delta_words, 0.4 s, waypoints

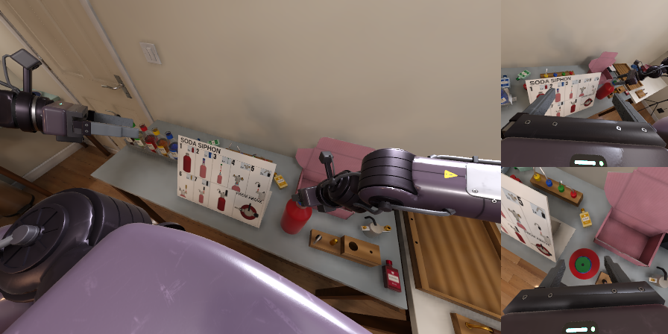R 180 471 255, -9 89 44, 98 -1 21, 75. L -284 251 315, 76 53 39, 60 -33 -73, 110. Base. Camera 726, 0 79 62, 100 0 0

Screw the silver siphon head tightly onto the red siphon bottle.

R right 92 up 9 away 7 tipnear 7 ccw 10 tipright 6 L right 1 tipaway 0 B500500500
